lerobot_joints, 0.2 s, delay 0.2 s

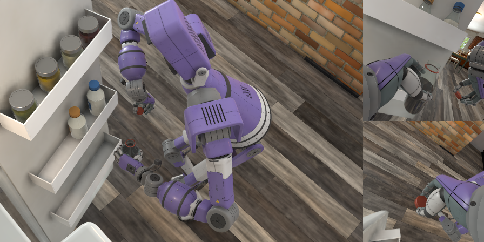R joints 92 58 -114 132 -122 78 58, 248 -218 677, 31 12 -94, -85 -40 -34, 31, tips 16 24 124, 22 72 125, 4 69 124, -12 66 122. L joints 24 48 -37 118 95 -21 -6, 333 18 759, -20 -84 -51, -93 33 -17, 59, tips 14 -8 124, 21 -81 125, 3 -82 126, -13 -78 122. Torso joints 359. Camera 446 833 2307, -19 -50 -85, -97 24 8
{"right_j1.pos": 92.3, "right_j2.pos": 58.4, "right_j3.pos": -113.7, "right_j4.pos": 132.2, "right_j5.pos": -121.9, "right_j6.pos": 78.2, "right_j7.pos": 57.7, "right_grip.pos": 32, "right_thumb_x.pos": 16.0, "right_thumb_y.pos": 24.2, "right_thumb_z.pos": 124.2, "right_index_x.pos": 21.6, "right_index_y.pos": 71.6, "right_index_z.pos": 125.5, "right_middle_x.pos": 3.5, "right_middle_y.pos": 68.9, "right_middle_z.pos": 124.4, "right_ring_x.pos": -12.4, "right_ring_y.pos": 65.7, "right_ring_z.pos": 121.8, "left_j1.pos": 24.2, "left_j2.pos": 47.7, "left_j3.pos": -36.9, "left_j4.pos": 118.4, "left_j5.pos": 94.7, "left_j6.pos": -20.9, "left_j7.pos": -5.5, "left_grip.pos": 61, "left_thumb_x.pos": 14.0, "left_thumb_y.pos": -8.1, "left_thumb_z.pos": 124.3, "left_index_x.pos": 20.8, "left_index_y.pos": -81.2, "left_index_z.pos": 125.3, "left_middle_x.pos": 3.4, "left_middle_y.pos": -82.5, "left_middle_z.pos": 125.5, "left_ring_x.pos": -12.9, "left_ring_y.pos": -78.0, "left_ring_z.pos": 121.9, "t1.pos": 359.4}

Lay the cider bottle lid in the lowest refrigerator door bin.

{"right_j1.pos": 87.3, "right_j2.pos": 64.3, "right_j3.pos": -107.7, "right_j4.pos": 128.9, "right_j5.pos": -118.8, "right_j6.pos": 60.6, "right_j7.pos": 67.2, "right_grip.pos": 17, "right_thumb_x.pos": 18.0, "right_thumb_y.pos": 52.2, "right_thumb_z.pos": 115.2, "right_index_x.pos": 20.6, "right_index_y.pos": 50.6, "right_index_z.pos": 119.5, "right_middle_x.pos": 4.3, "right_middle_y.pos": 61.8, "right_middle_z.pos": 122.3, "right_ring_x.pos": -12.4, "right_ring_y.pos": 65.7, "right_ring_z.pos": 121.8, "left_j1.pos": 27.0, "left_j2.pos": 61.5, "left_j3.pos": -28.3, "left_j4.pos": 130.2, "left_j5.pos": 84.4, "left_j6.pos": -17.8, "left_j7.pos": 23.9, "left_grip.pos": 45, "left_thumb_x.pos": 17.2, "left_thumb_y.pos": -40.2, "left_thumb_z.pos": 119.2, "left_index_x.pos": 20.5, "left_index_y.pos": -65.2, "left_index_z.pos": 123.3, "left_middle_x.pos": 3.7, "left_middle_y.pos": -73.3, "left_middle_z.pos": 123.5, "left_ring_x.pos": -12.6, "left_ring_y.pos": -73.2, "left_ring_z.pos": 120.6, "t1.pos": 359.3}
